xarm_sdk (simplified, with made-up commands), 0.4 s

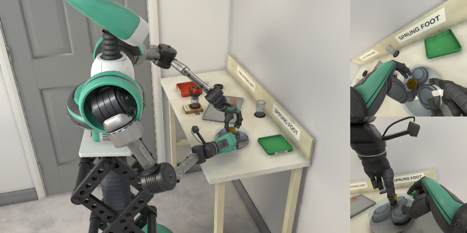R 484 147 58, 42 79 -46, 85 -16 50, 21, tips 15 22 124, 15 72 126, 7 44 74, -10 40 66, -21 39 59. L 499 213 65, 0 -2 -100, -82 -57 1, 42, tips 15 -18 124, 24 -76 125, 6 -75 125, -10 -40 66, -21 -39 60. Base. Camera 165 -1260 1020, 4 86 -51, 100 -7 -3
right.set_servo_cartesian([484.1, 146.7, 57.7, 132.2, -47.3, 118.3])
right.set_gripper_position(188)
right.move_thumb(15.2, 21.6, 124.4)
right.move_index(15.1, 71.9, 125.5)
right.move_middle(6.6, 43.7, 74.2)
right.move_ring(-9.8, 40.3, 66.0)
right.move_little(-21.5, 38.7, 59.3)
left.set_servo_cartesian([499.0, 213.0, 65.3, 179.5, -1.1, -55.1])
left.set_gripper_position(372)
left.move_thumb(15.0, -18.4, 124.0)
left.move_index(24.1, -75.7, 125.4)
left.move_middle(6.0, -75.3, 125.1)
left.move_ring(-9.5, -40.3, 65.9)
left.move_little(-21.3, -38.7, 59.7)
base.move(0.0, 0.0, 0.0)

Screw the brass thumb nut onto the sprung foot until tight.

right.set_servo_cartesian([483.6, 146.3, 56.2, 132.3, -47.1, 118.3])
right.set_gripper_position(232)
right.move_thumb(11.4, 16.5, 124.5)
right.move_index(15.0, 71.8, 125.5)
right.move_middle(6.6, 43.9, 73.9)
right.move_ring(-9.8, 40.2, 65.2)
right.move_little(-21.3, 38.6, 59.2)
left.set_servo_cartesian([497.0, 212.7, 64.4, 179.4, -0.2, -8.0])
left.set_gripper_position(377)
left.move_thumb(14.3, -17.7, 124.3)
left.move_index(24.0, -76.1, 125.2)
left.move_middle(6.1, -75.4, 124.9)
left.move_ring(-9.9, -39.7, 65.4)
left.move_little(-21.3, -39.3, 59.5)
base.move(0.0, -0.1, 0.0)
